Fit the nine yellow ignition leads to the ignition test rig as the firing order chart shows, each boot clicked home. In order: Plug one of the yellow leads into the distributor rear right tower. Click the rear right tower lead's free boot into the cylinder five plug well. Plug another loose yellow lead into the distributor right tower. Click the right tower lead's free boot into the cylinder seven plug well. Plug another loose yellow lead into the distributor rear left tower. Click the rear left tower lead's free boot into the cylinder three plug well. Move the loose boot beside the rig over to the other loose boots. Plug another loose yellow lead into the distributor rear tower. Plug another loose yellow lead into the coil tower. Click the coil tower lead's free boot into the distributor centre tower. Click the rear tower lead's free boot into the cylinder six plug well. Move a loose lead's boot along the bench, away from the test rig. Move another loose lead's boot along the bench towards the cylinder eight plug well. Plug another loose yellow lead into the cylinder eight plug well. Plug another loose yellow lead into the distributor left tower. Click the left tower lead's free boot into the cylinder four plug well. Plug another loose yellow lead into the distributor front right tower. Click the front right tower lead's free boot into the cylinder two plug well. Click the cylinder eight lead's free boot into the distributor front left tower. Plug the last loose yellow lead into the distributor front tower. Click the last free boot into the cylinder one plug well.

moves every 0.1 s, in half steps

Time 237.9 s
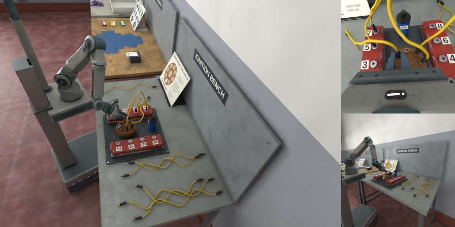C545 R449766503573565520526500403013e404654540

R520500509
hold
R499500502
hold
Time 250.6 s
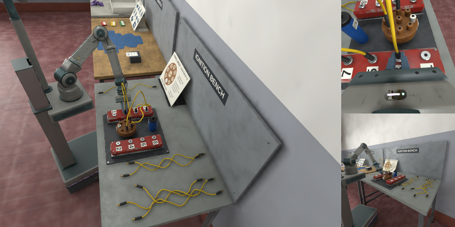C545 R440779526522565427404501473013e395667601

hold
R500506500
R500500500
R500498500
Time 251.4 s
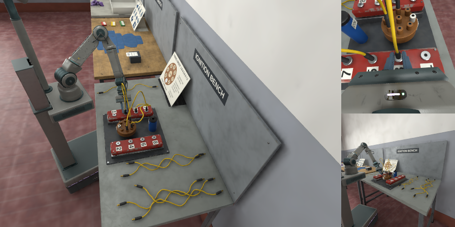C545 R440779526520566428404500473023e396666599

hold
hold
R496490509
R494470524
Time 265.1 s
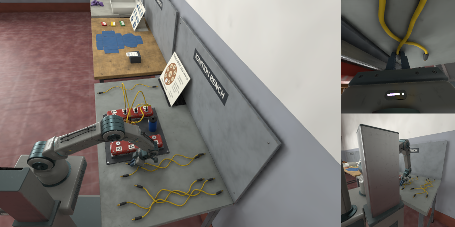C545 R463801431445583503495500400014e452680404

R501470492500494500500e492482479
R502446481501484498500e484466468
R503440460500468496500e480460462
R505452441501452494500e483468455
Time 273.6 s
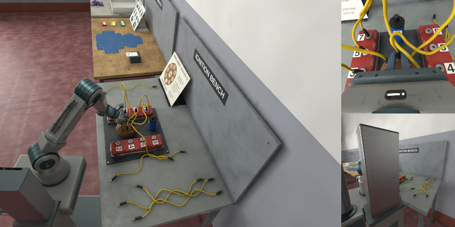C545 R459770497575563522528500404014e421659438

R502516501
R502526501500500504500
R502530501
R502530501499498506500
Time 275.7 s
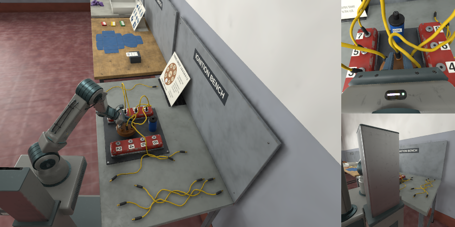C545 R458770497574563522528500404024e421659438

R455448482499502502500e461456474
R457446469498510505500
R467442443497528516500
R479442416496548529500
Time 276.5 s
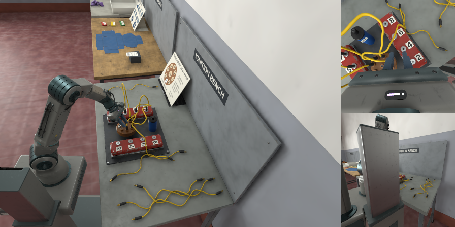C545 R454750468546587484465501406024e408640415

R586488436522588539500
R598496452526588534500e577536460
R608506475528590526500e586548471
R615510493527592517500e584558485
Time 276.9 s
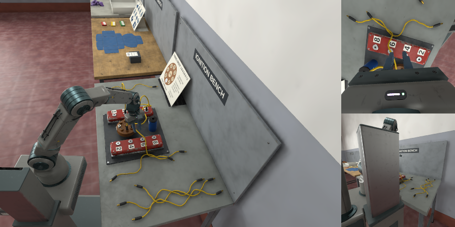C545 R474748457510598484414500449024e423647407

R619516510524592509500e579564501
R621520520523590504500
R620526522521590498500
R618530521520590496500
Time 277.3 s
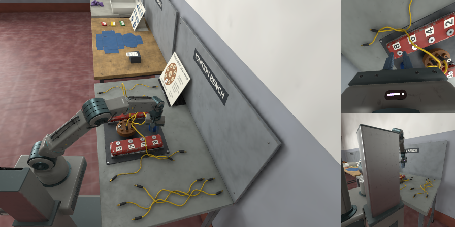C545 R501752460499600499401500516024e438662409

R618532516519592491500
R620538513517592486500
R618544507517592481500
R611550502517592477500
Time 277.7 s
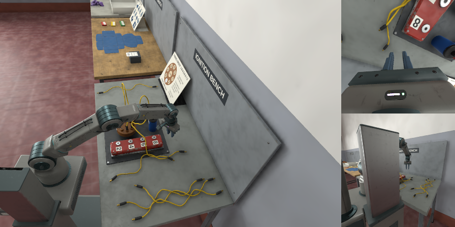C545 R526761463511599510434500575024e448676415

R604562494513590471500e518552537
R592574491510584467500
R569584489508566468500
R544586491503544473500
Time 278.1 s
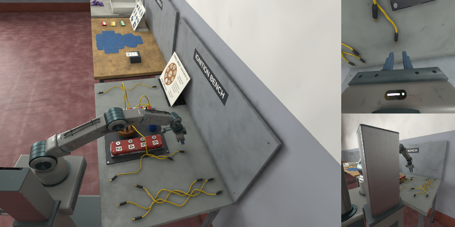C545 R546776461536593503490500599024e451688424

R520574494501522483500
R507558499500508491500
R501532498
R497512501
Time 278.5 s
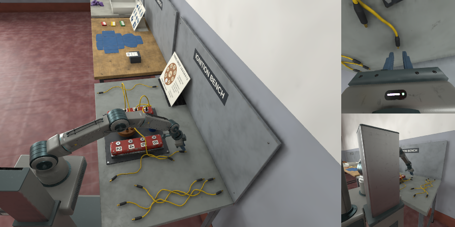C545 R549789460544590499500500600024e452696429

hold
hold
R497520501
R496540500500502500500
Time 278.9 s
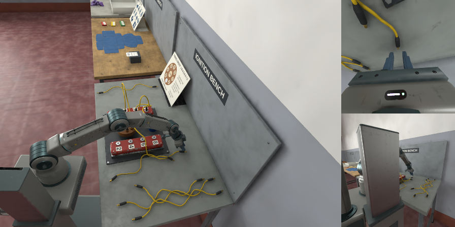C545 R549790460544590499500501600024e452696430

R494546499
R496538500
R497532501
R498526499
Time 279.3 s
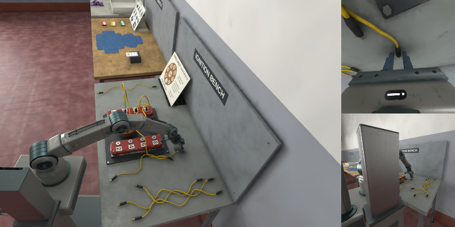C545 R548799460544590499501501600024e453702431

R500514500
hold
hold
R500502500500500500476
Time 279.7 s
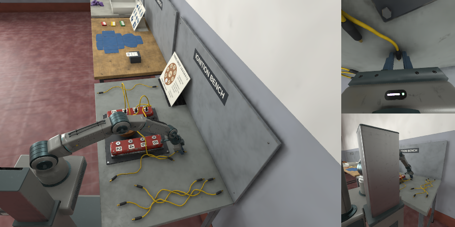C545 R548801460544590499501501600023e453703431

hold
hold
hold
R501486492500502500500
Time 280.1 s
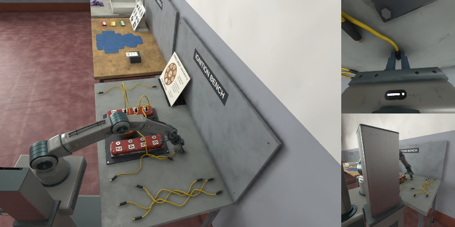C545 R548801460544590499501500600014e453703432

R506456483500504500500
R513440462500514500500
R519450434500530500500
R526466418500540500500
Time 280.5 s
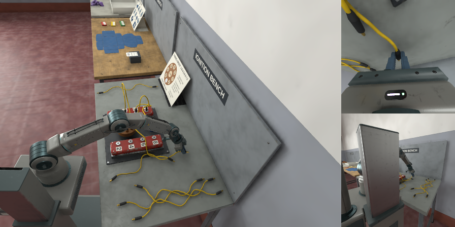C545 R550791451544590494513500599014e452697429

R529474412499544502500
R525468415498544504500
R521456426501544507500
R507432455507540514500
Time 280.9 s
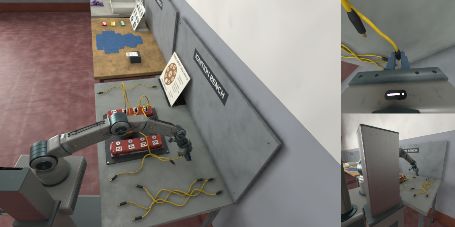C545 R556783434537591481545501589014e455699425

R489404491512530521500
R467392520517522525500
R448396533518520528500
R432414544519518526500
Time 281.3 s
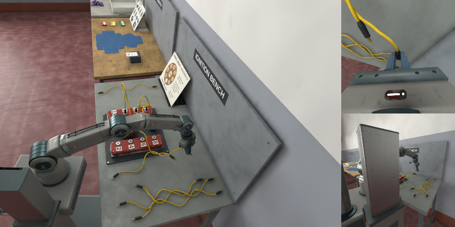C545 R550762435517598486562500579014e455696421

R416434554522518525500
R406446567523516526500e475432493
R406454576528516530500
R414462584533514535500
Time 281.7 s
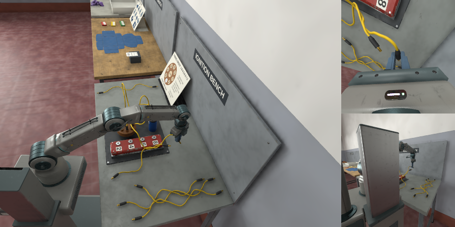C545 R533751447501600500570500571014e450682419

R421466592538514537500
R426470600544512540500
R429472604548512539500
R434480606550510540500
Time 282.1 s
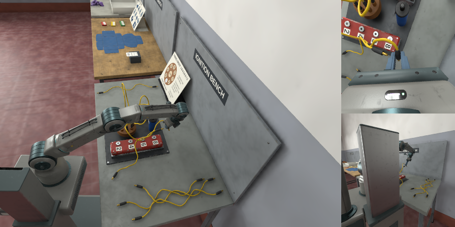C545 R517744466475593529577500564014e450682417

R439486611552506541500
R442498614552502541500
R441512611552500539500
R444526600544498533500
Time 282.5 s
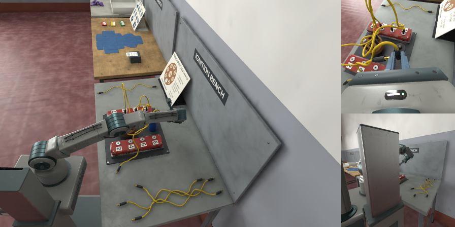C545 R502743493451561563579500561014e454691417

R451540579530498525500
R459546561519500515500
R469544543
R480532524
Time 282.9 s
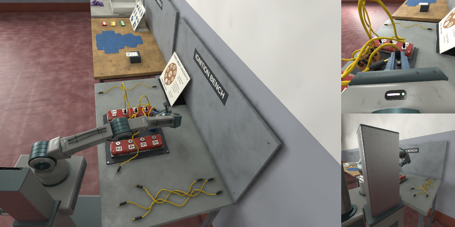C545 R495751505444543571579501562014e456699420

R491516511
hold
hold
hold
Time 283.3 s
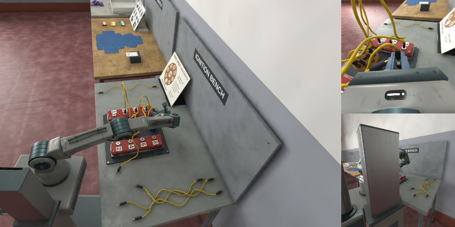C545 R493754508444543571579500562014e456700421

R496512498
R494522499
R496522500
R498518499
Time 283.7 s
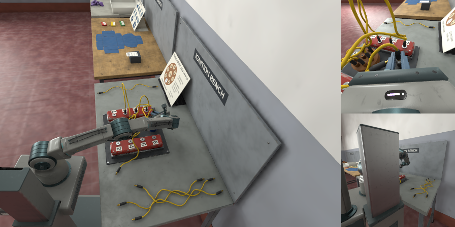C545 R492757508444543571579500562014e457701421

R498518499
R500516500
hold
R497506501
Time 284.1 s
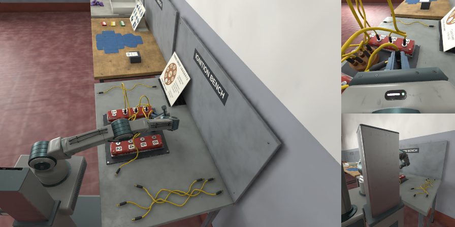C545 R492760508444543571579500562014e457703421

hold
hold
R497516501498500499500
R497528501496500498500
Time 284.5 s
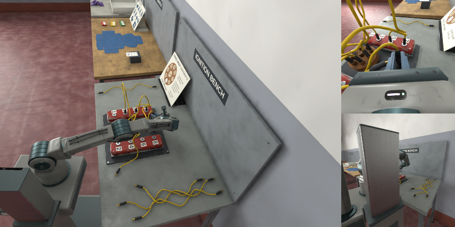C545 R492761508445543571579499562014e457703421

R497530501495498498500
R497532501
R497528501496500500500
R498528499497500501500
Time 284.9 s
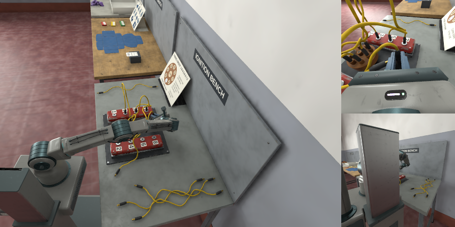C545 R492763508445544571579499562014e457705422

R498528499497500501500
hold
hold
R497512501
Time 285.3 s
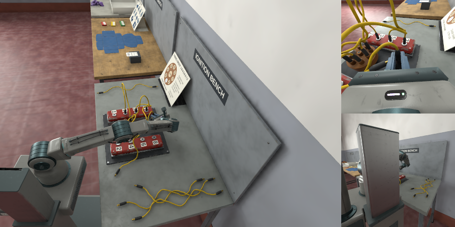C545 R492763508444542572579499562014e458706421

R497500501
R497496501
hold
hold
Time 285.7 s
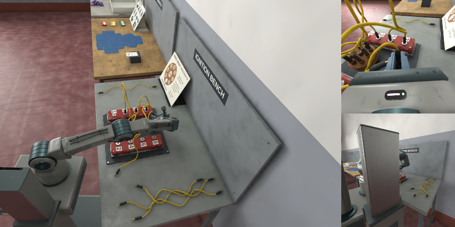C545 R492763508445544570579500562014e457704421

R498496499500500500510
hold
hold
hold
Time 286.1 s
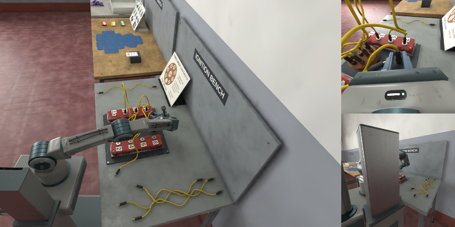C545 R492762508445544570579500562023e457703421

R507492490
R520474472
R530464454500498500500
R532464444496496498500
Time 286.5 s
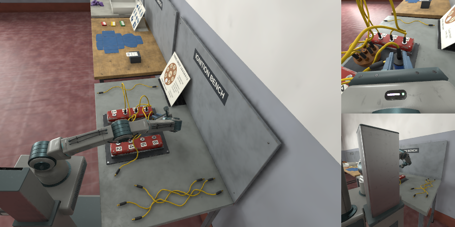C545 R497757501444545570578500562024e458702419

R518472427491486491500
R500480403483470484500
R482488389480450476500
R466492392479430469500
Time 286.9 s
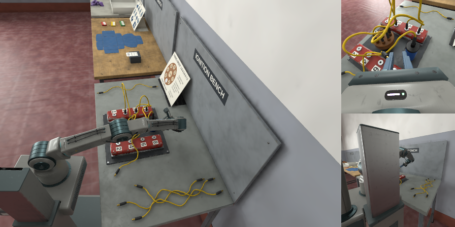C545 R496753479436561547558499581024e457697416

R457492406480416467500
R457490421486408467500e473456530
R460490433493404468500e467440524
R462490439498404471500
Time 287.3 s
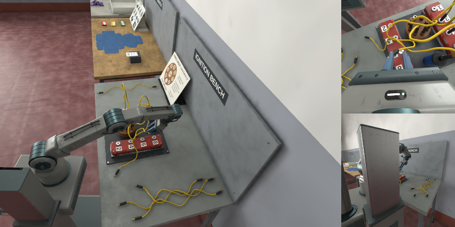C545 R487751463439579497495499600024e451686420

R462488443503404473500
R465488447508404473500
R468490450513404475500
R467490452516404479500
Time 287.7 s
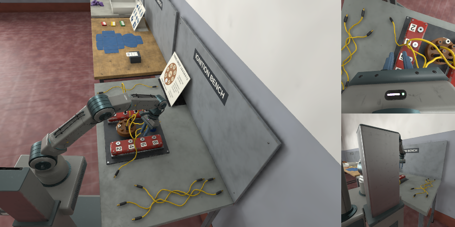C545 R480749451468590470431500572024e438665419

R467492452518404484500e431412449
R468492455521404488500e429422439
R467494456524406491500e428430436
R464498459524406496500
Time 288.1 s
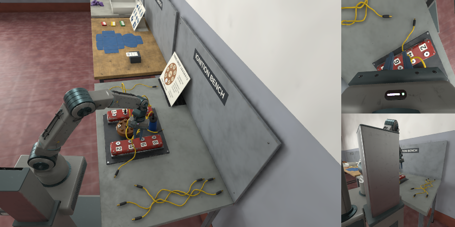C545 R473748442495596471401500517024e423647407

R463502461524406500500
R461508465524406504500
R460512467523406508500
R460516467518406513500
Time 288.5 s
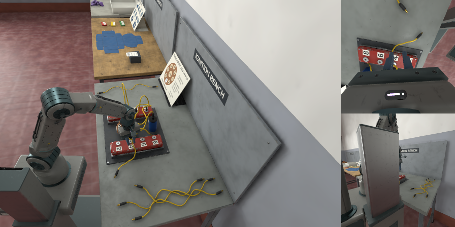C545 R464750433506599492419500441024e409638394

R461520469517406516500e492498439
R463524470516406518500e513510433
R462530467512406521500
R464534468507404523500
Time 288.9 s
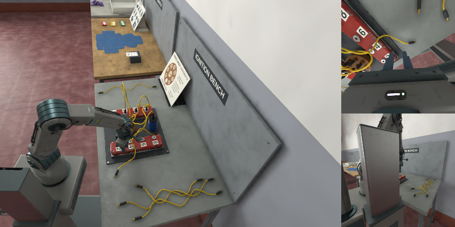C545 R455756426493600502477500403024e410639381

R467538467502404525500
R467542465497406525500
R467552465494406524500
R469562466490406522500
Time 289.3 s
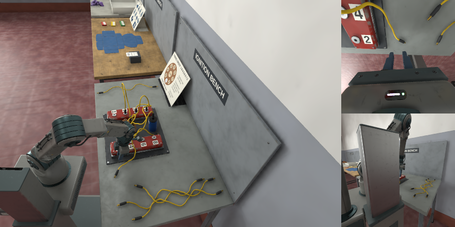C545 R449764420478597491539500408024e424649372

R474574471487416518500e576562511
R481586478487434514500e579568525
R488586488490458508500e566562530
R494570495494482504500e548550524
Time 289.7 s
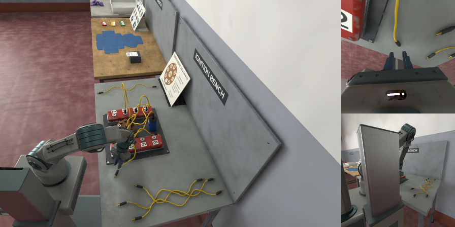C545 R445784415476592470580501439024e440663376

R496544498498494499500
R498518499
hold
hold
hold
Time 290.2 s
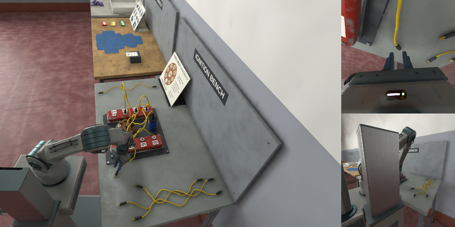C545 R444788415477592469580500440024e443667378

hold
R496514494510498492506
R493526486520498485500
R491528485518498489500
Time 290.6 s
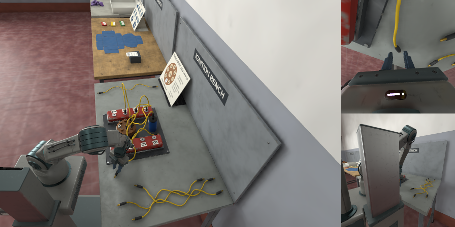C545 R443791413484596477581500441030e441665375

R494526493512498492500
R498526499
R498524499
R500524500
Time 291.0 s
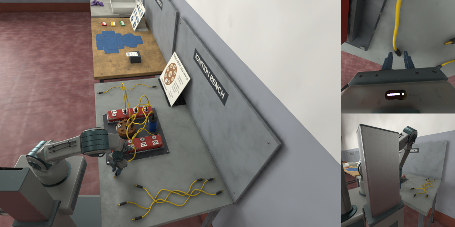C545 R443797412486597481581500442030e443667375

R499522502
R499512502
R500504500
hold
hold
